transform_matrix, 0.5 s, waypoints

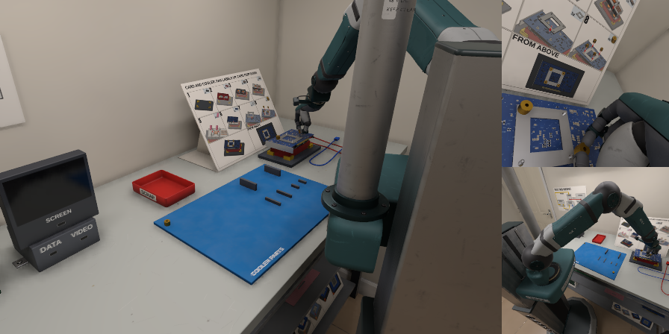R 654 344 83, 0 0 -100, 87 49 0, 2, tips 18 34 106, 19 57 108, 6 45 63. Base. Camera -473 200 478, 87 25 -43, 29 -96 2
matrix: -0.485 0.874 0.000 0.654 0.874 0.485 -0.003 0.344 -0.002 -0.002 -1.000 0.083; gripper: 0.002; thumb: 0.018 0.034 0.106; index: 0.019 0.057 0.108; middle: 0.006 0.045 0.063
base: 0.000 0.000 0.000

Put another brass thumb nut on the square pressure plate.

matrix: -0.487 0.874 0.002 0.654 0.874 0.487 -0.003 0.344 -0.004 0.000 -1.000 0.077; gripper: 0.001; thumb: 0.019 0.037 0.105; index: 0.020 0.053 0.106
base: 0.000 0.000 0.001
